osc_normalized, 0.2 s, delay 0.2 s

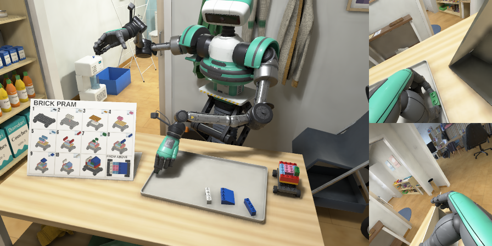R 569 -209 436, 65 68 -34, 71 -70 -3, 96, tips 15 -12 123, 21 106 124, 4 106 125, -13 107 122, -28 104 102. L 622 122 27, 12 -22 -97, -88 -48 0, 14, tips 15 -25 124, 16 -66 125, 7 -44 71, -10 -40 64, -21 -39 57. Camera 1230 801 732, -65 -58 -48, -67 74 2

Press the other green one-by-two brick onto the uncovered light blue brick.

[0.000, 0.000, 0.000, 0.000, 0.000, 0.000, -1.00, 0.000, 0.000, 0.000, 0.000, 0.000, 0.000, 0.000, 0.000, 0.000, 0.000, 0.000, 0.000, 0.000, 0.000, 0.000, -0.014, 0.026, 0.096, 0.000, 0.000, 0.000, 1.00, 0.011, -0.001, -0.004, 0.000, 0.000, 0.000, 0.000, 0.000, -0.011, 0.001, 0.001, -0.011, -0.004, 0.000, -0.010]
